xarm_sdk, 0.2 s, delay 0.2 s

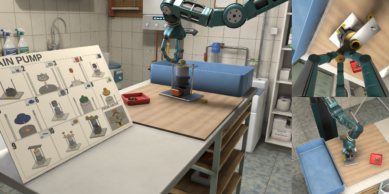R 605 168 176, 0 1 -100, -30 95 1, 22, tips 0 -19 152, 17 10 152, -17 10 152. Base. Camera -196 1160 371, 67 -68 -29, -71 -70 2
arm.set_servo_cartesian([604.9, 168.5, 176.2, 179.6, 0.2, -162.7])
arm.set_gripper_position(128)
arm.move_thumb(0.0, -19.4, 152.5)
arm.move_index(16.7, 9.6, 152.5)
arm.move_middle(-17.0, 9.8, 152.1)
base.move(0.0, 0.0, 0.0)

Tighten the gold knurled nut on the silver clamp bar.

arm.set_servo_cartesian([605.1, 168.6, 177.0, 179.7, -0.2, -160.7])
arm.set_gripper_position(151)
arm.move_thumb(0.0, -22.2, 152.2)
arm.move_index(18.4, 10.5, 152.4)
arm.move_middle(-19.1, 11.2, 152.0)
base.move(-0.1, 0.0, 0.0)
